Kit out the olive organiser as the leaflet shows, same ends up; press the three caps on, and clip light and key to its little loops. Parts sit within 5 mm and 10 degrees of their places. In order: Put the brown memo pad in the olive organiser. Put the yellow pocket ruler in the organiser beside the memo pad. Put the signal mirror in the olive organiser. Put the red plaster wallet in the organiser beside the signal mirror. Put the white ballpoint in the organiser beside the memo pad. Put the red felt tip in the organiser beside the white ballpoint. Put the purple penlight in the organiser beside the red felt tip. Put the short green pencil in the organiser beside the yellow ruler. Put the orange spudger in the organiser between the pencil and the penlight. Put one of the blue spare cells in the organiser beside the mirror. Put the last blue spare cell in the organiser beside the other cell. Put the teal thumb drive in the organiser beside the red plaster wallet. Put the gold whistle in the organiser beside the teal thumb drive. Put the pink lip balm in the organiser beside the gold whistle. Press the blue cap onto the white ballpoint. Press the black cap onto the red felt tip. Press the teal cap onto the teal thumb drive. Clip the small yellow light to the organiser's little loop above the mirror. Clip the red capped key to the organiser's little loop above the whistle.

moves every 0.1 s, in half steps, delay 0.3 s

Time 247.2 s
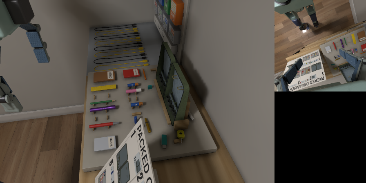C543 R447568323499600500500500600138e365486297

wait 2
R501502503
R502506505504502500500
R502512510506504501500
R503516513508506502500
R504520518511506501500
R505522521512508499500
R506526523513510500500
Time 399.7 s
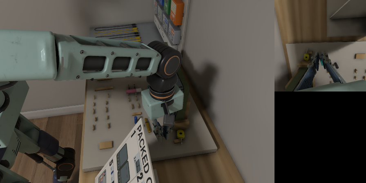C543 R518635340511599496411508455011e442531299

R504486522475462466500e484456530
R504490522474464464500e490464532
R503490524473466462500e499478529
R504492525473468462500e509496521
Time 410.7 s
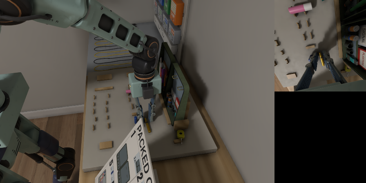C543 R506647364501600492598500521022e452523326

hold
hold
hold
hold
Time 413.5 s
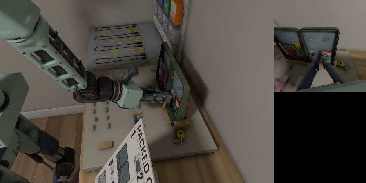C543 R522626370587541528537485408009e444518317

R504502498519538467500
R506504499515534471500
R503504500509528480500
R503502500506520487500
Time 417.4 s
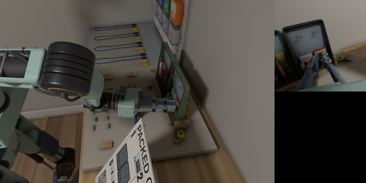C543 R528636369599505491491500400014e468562325

hold
hold
R482498502
R465498505499500504500
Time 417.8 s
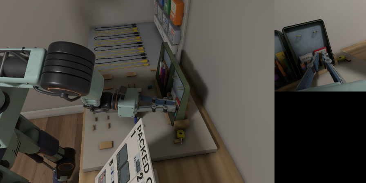C543 R528636369599505491491500400014e468562325

R464498514498498520500
R472500522496498537503
R474500530494496550500
R472500537494494557503
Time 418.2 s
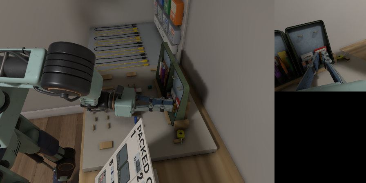C543 R524636370599507491491500400014e468562325

R471498541496494558500
R473498542496496558503
R475498543495496560500
R473500545498496559503
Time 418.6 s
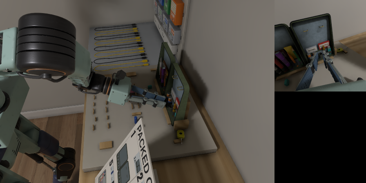C543 R518636376592539493495493400020e462545322

R475500546500496559500
R474500548500496559500e494482515
R472500551503494558500e513512509
R467504555503492558500e530540506
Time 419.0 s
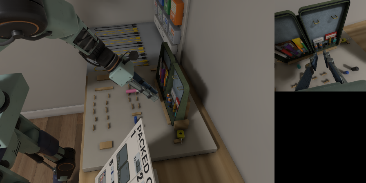C543 R511636387563578493503489401026e453525325

R464506551504492554500
R465508544506492548500
R472508529504494537500
R481510516503498524500
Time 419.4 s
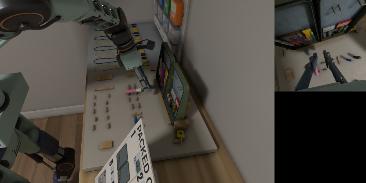C543 R505635398525597497511494401026e458532328

R490508508501500513500
R496504502
hold
hold
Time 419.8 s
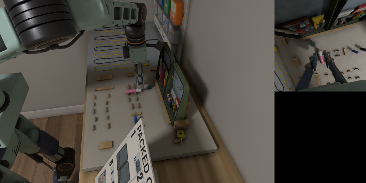C543 R500637404501600500515500401026e462539330

hold
R501514498
R504528498
R503532500
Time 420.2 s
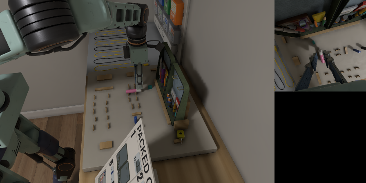C543 R500637404500600500515500401026e463539330

R502528501
R500518500
R500506500
hold
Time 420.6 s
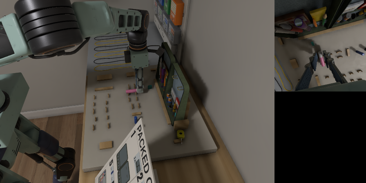C543 R501643404500600500515500401026e464542331

R500498500
R500498500500502500484
hold
R500500500
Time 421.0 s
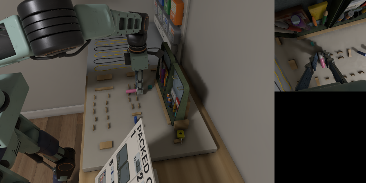C543 R500644404500600500515500401026e464543331

hold
hold
hold
R500482500
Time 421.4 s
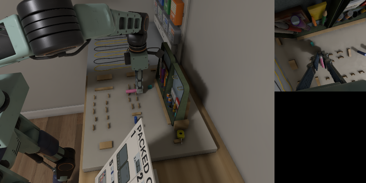C543 R500644404500600500514500401015e464542331

R501464498500500497500
R502462494499508484500e481464492
R506468487495518472500
R511470481491522460500
R516472474489524453500
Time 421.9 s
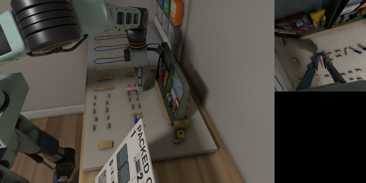C543 R501639404503600499513499401015e463540331

R519478469487522449500e468438539
R521482466485520448500e478456546
R525484461485516448500e486470548
R525486461486512446500e497488549
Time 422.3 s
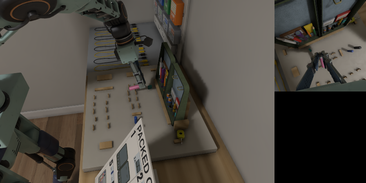C543 R503633399533594490495491401015e455526333

R526488460489508443500e509508546
R527492458489504443500e522526542
R529492459491498443500e532542537
R529492459494494442500
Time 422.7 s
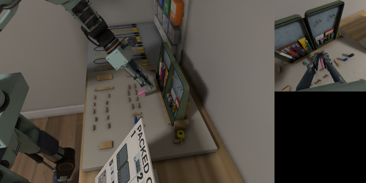C543 R508630391565572476480486403015e452519343

R528492461497490442500
R528492463500488444500
R526492470504486449500
R522492476504486456500
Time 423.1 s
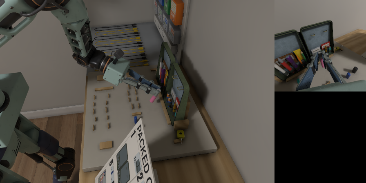C543 R515628381589537475477490403015e458527351

R516494484503488468500
R511496491502492480500
R508498496
R506500499501500496500
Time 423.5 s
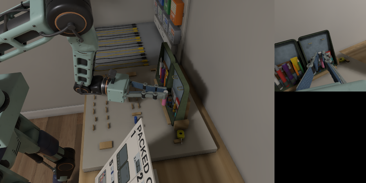C543 R520626375599504486486500401015e466542353

hold
hold
hold
hold
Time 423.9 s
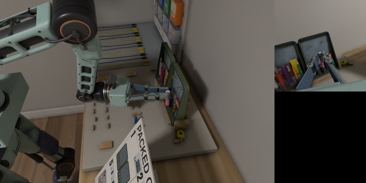C543 R521626374599496488488502401015e468547354

hold
R509502501
R516504501500500503500
R520506502
R519506501
R512506501499500502500
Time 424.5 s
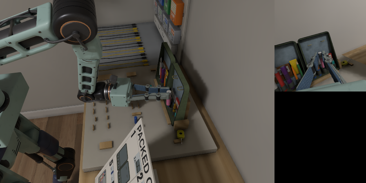C543 R523626375599497488488502401015e468547354

R503506500
R499506502
R497508500
R497508500
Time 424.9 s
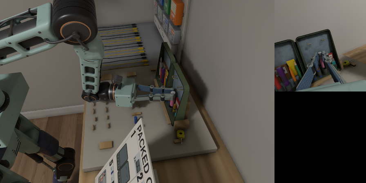C543 R526628375599498488488501401015e468547353

R500508500
R502510501
R502512501500500503500
hold
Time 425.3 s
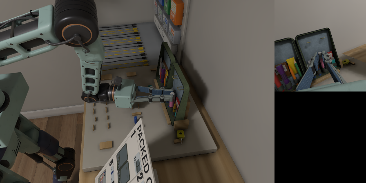C543 R525630375599498488488501401015e468549354

R500502500
hold
hold
R500508500499500502500
R500516500499500504500
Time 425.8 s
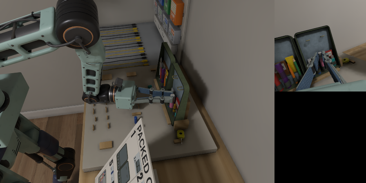C543 R526631375599499488488501401015e469550354

R500520500
R500518500500500503500
R499510502
R500502500499500502510
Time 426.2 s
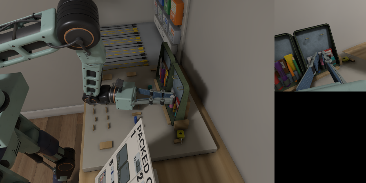C543 R526634375599501488488500401015e469552354

R498500499499500502505
hold
hold
hold
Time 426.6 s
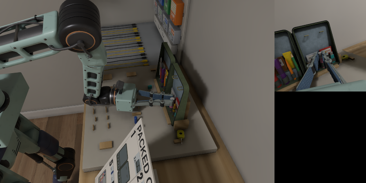C543 R526635375599502488488500401017e469553354

hold
hold
hold
hold
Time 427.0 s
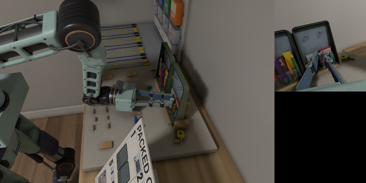C543 R526635375599502488488500401020e469552354

hold
R490500500
R477500501
R473500503
R476500503
R486500502
hold
